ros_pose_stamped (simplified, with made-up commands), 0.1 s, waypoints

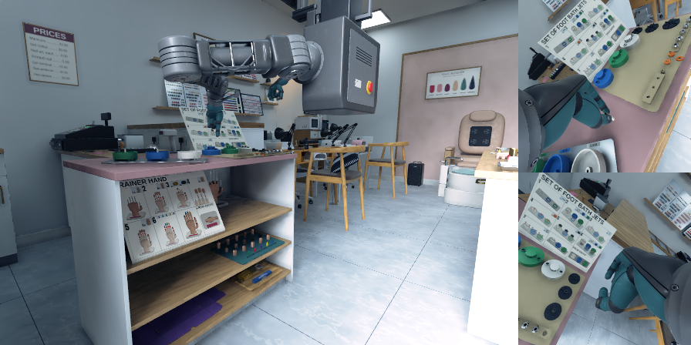R 544 -332 1102, 1 0 -100, 100 -1 1, 11, tips 17 29 107, 17 65 108, 7 44 74, -10 40 66. L 475 176 915, 0 0 -100, -86 51 0, 0, tips 15 -37 124, 17 -54 126, 6 -44 68, -10 -41 61. Base. Camera -438 948 916, 65 -75 -15, -76 -65 0
right_pose: {position: {x: 0.5441, y: -0.3325, z: 1.1024}, orientation: {x: 0.710, y: 0.704, z: 0.003, w: 0.002}}
right_gripper: {position: 0.0106}
right_thumb: {thumb_x: 0.0171, thumb_y: 0.0289, thumb_z: 0.1070}
right_index: {index_x: 0.0174, index_y: 0.0651, index_z: 0.1080}
right_middle: {middle_x: 0.0066, middle_y: 0.0439, middle_z: 0.0739}
right_ring: {ring_x: -0.0099, ring_y: 0.0402, ring_z: 0.0659}
left_pose: {position: {x: 0.4746, y: 0.1764, z: 0.9149}, orientation: {x: -0.493, y: 0.870, z: 0.000, w: 0.002}}
left_gripper: {position: 0.0000}
left_thumb: {thumb_x: 0.0151, thumb_y: -0.0369, thumb_z: 0.1243}
left_index: {index_x: 0.0166, index_y: -0.0536, index_z: 0.1261}
left_middle: {middle_x: 0.0064, middle_y: -0.0436, middle_z: 0.0684}
left_ring: {ring_x: -0.0099, ring_y: -0.0411, ring_z: 0.0607}
base: {forward: 0.0000, left: 0.0000, turn_left: 0.000}

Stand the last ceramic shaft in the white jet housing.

right_pose: {position: {x: 0.5440, y: -0.3316, z: 1.1014}, orientation: {x: 0.710, y: 0.704, z: 0.002, w: 0.002}}
right_gripper: {position: 0.0116}
right_thumb: {thumb_x: 0.0172, thumb_y: 0.0283, thumb_z: 0.1068}
right_index: {index_x: 0.0179, index_y: 0.0649, index_z: 0.1082}
right_middle: {middle_x: 0.0065, middle_y: 0.0435, middle_z: 0.0735}
right_ring: {ring_x: -0.0099, ring_y: 0.0406, ring_z: 0.0644}
left_pose: {position: {x: 0.4839, y: 0.2510, z: 0.9186}, orientation: {x: -0.566, y: 0.824, z: 0.001, w: 0.005}}
left_gripper: {position: 0.0003}
left_thumb: {thumb_x: 0.0160, thumb_y: -0.0434, thumb_z: 0.1225}
left_index: {index_x: 0.0176, index_y: -0.0470, index_z: 0.1240}
left_middle: {middle_x: 0.0063, middle_y: -0.0436, middle_z: 0.0683}
left_ring: {ring_x: -0.0099, ring_y: -0.0412, ring_z: 0.0606}
base: {forward: 0.0004, left: 0.0000, turn_left: 0.000}
